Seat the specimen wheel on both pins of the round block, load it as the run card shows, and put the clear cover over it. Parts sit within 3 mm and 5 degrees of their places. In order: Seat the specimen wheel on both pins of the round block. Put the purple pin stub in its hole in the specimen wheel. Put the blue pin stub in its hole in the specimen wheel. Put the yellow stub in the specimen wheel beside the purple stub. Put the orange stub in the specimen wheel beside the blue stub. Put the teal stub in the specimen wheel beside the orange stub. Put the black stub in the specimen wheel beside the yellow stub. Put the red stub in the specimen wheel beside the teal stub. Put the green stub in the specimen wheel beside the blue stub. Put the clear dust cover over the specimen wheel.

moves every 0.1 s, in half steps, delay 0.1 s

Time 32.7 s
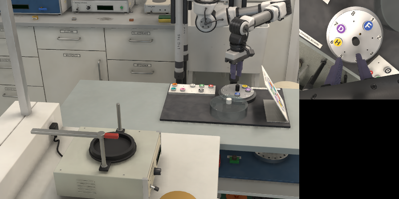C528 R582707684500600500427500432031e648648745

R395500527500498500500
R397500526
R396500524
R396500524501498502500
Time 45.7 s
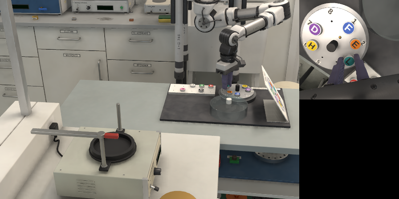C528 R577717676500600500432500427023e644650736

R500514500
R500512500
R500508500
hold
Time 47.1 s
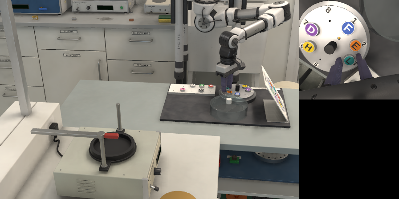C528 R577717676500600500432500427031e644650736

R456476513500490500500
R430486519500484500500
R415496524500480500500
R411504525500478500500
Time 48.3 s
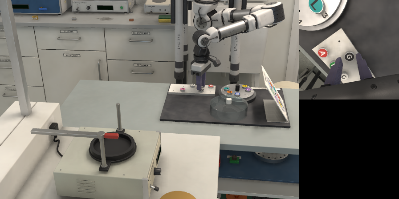C528 R549719684500600500450500413031e632646717

R501520496
R501522497
R500518500
R500510500
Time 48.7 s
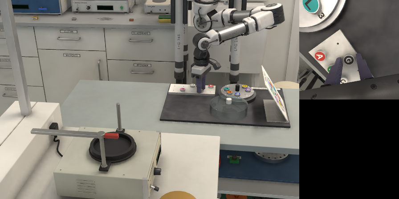C528 R549723683500600500450500413031e632648717

hold
hold
R500500500500500500469
hold
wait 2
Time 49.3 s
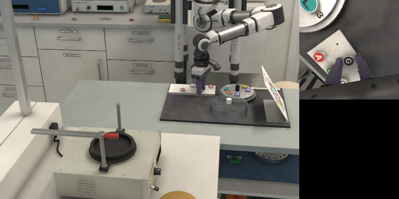C528 R549724683500600500450500413030e632648716

hold
hold
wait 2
R500482500
R504462501
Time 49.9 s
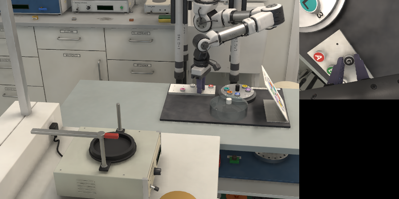C528 R549724683500600500450500413023e632648717

R523450501500494500500
R547450501500488500500
R575468503500484500500
R594488504500480500500
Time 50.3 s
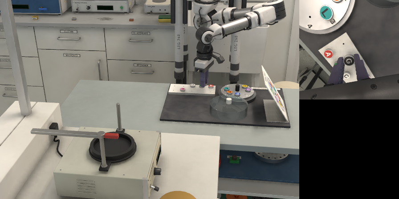C528 R556713683500600500455500411023e638643727

R601498506500478500500
R601500506499478498500
R599500505501478497500
R592502505502480499500
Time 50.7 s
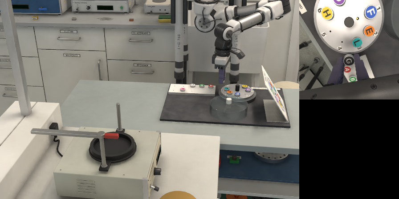C528 R578713684500600499470499405023e647644745

R571506504500484500500
R547506503500490500500
R523504501
R506502500499498498500
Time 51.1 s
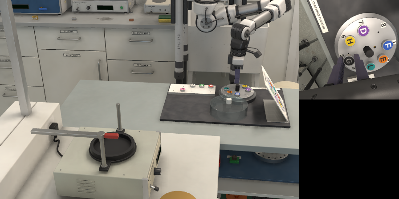C528 R592714685500600500480500402023e650646754

hold
hold
R496506499
R492512501
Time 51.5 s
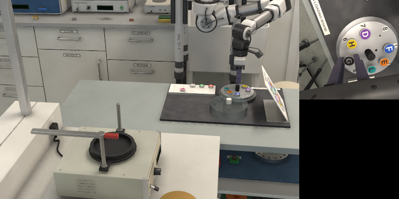C528 R592714685500600500481500402023e650645754

R492512501
R494510500
R498512501
R500512500
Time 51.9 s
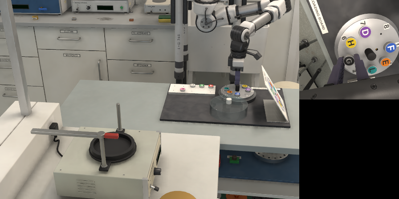C528 R590717685501600500480500402023e650646753

R500512500
R500512500
R500510500
hold
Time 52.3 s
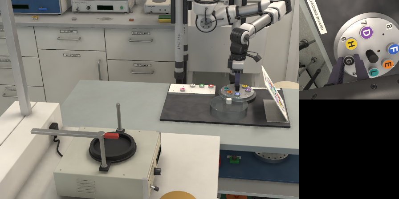C528 R590719685501600500481500402023e650647752

hold
R500500500500500500510
R498500501500500500508
hold
hold
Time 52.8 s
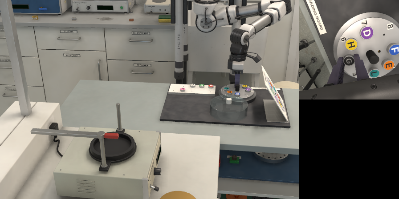C528 R590719685501600500481500402034e650647752

R500498500
R502484499
R496472501
R471474508500494500500
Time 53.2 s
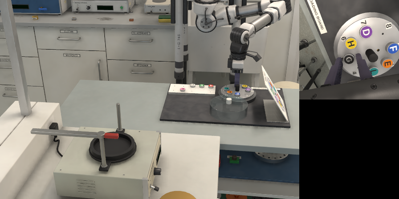C528 R590717685500600500480500402031e650647753

R439482514500488500500
R418492521500484500500
R409498524500482500500
R409508524500482500500
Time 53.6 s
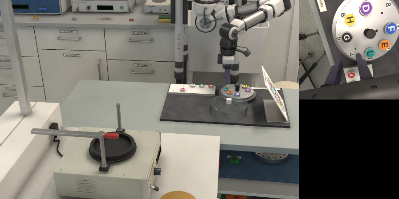C528 R574714689501600500491500400031e645642743

R418518521501484502500
R446526514501488502500
R473528507
R491520503
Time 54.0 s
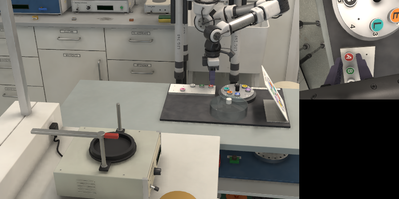C528 R562719693500600500500500400031e641641733

hold
hold
hold
R502508499
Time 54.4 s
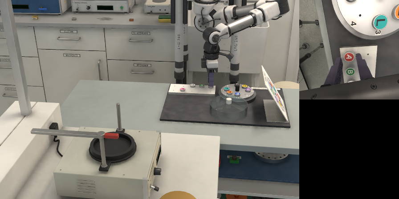C528 R561720693500600500500500400031e641642732

R502516499
R502520499
R500516500
R500508500
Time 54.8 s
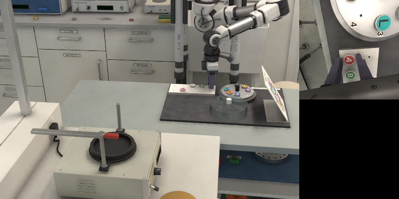C528 R562723693500600500500500400031e641644732

hold
hold
R500500500500500500469
hold
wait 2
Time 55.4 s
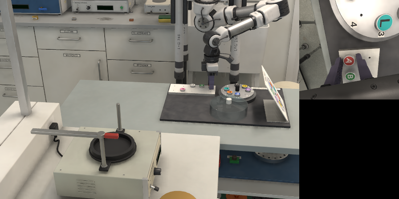C528 R562724693500600500500500400027e641644732

hold
hold
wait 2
R500482500
R504462499500498500500
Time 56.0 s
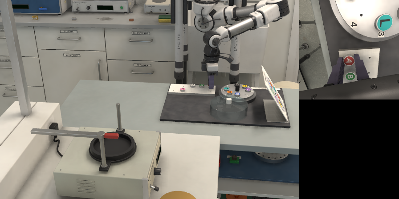C528 R562723693500600500500500400024e641643732

R518450492500492500500
R533452485500484500500e513494534
R551468477500474500500e523520537
R562488471500468500500e523524537
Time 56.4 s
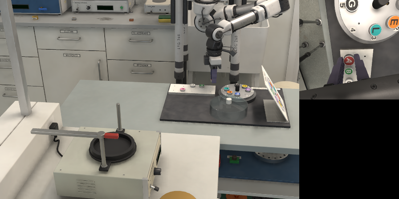C528 R566713691500600500508500400024e644642739

R566498472499468498500
R561502473499470498500
R548504480500478500500
R532508487500486500500
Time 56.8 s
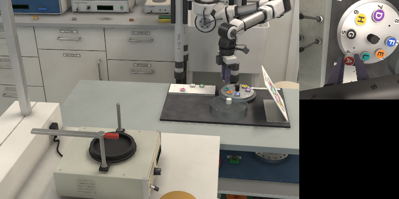C528 R580713685500600500531500405024e647644746

R515506493499492498500
hold
hold
hold
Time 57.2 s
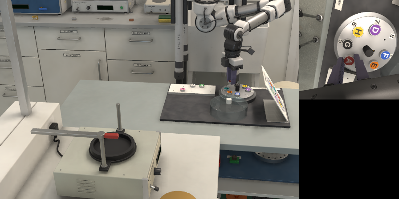C528 R583714683501600500536500407024e647644746

R496504499
R491510497
R492512496
R497512499
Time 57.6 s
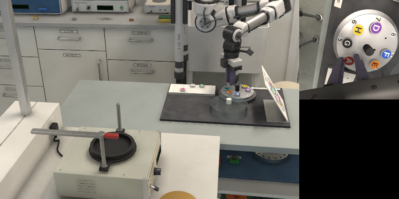C528 R582715683501600500536500407024e647644745

R500512500
R498512501
R500512500
R500512500
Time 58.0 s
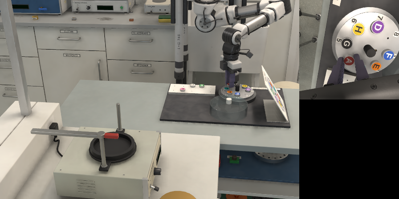C528 R582718683501600500536500407024e647646744

R500510500
hold
hold
R500500500501500502510
R500500500501500502508
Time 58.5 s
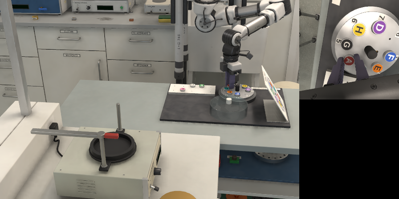C528 R582719683501600500536500407024e647646744

hold
hold
R500492500
R500478500
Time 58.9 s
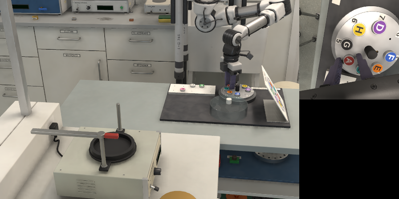C528 R581719683500600500536500407032e647646744

R483472506499502498500
R453476518502502493500
R425486527503504491500
R408496533503506491500
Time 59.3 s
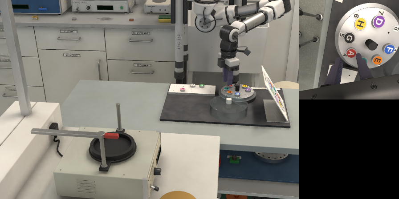C528 R575714685503600501534500406032e643641738

R405504536503506491500e451500411
R408512535503506491500e447520404
R429522526504504492500e452520419
R459530516503502495500e466514448
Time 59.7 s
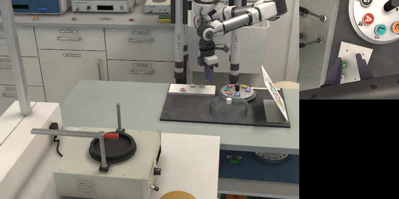C528 R557715692510600503531500405032e635642723

R482526508
R494514502
hold
hold
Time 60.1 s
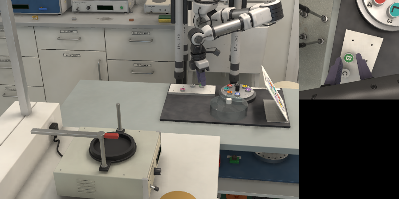C528 R551720694512599504530500405032e630644716

hold
R498508501
R499516503
R501518502
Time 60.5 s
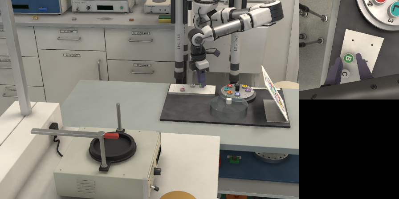C528 R551721694512599504530500405032e630644716

R500516500
hold
R500504500
hold
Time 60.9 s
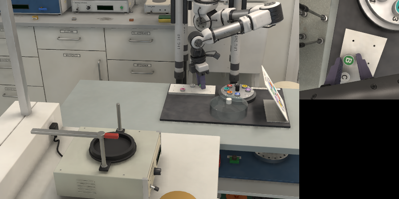C528 R551724694512599504530500405032e630646715

R500500500500500500468
hold
hold
hold
hold
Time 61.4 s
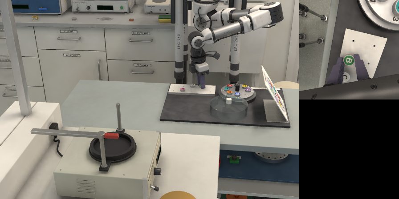C528 R551724694512599504530500405024e630646715

hold
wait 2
R500480500
R502460499
R507440496
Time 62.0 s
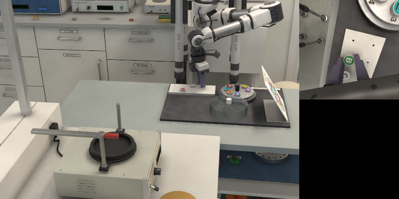C528 R551719694512599504530500404024e630644716

R517434488
R541446472500498500500
R566466457
R578484449500496500500
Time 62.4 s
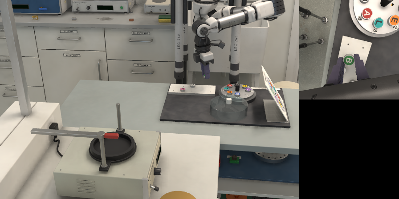C528 R559708689511599504530500405024e635640724

R581494446
R583500445499496498500
R585502444
R583500445500496500500
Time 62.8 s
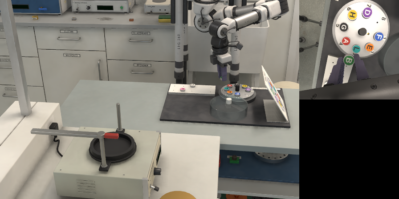C528 R577707677511599504533500406024e640642732

R581502446
R576508449499498498500
R567516454499498498500
R543526471
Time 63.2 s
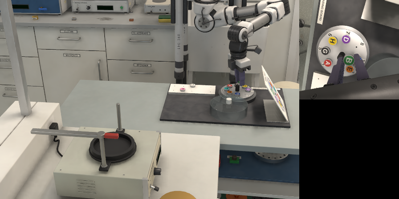C528 R592708667511599504535500406024e642644734

R519532487
R503522497
hold
hold
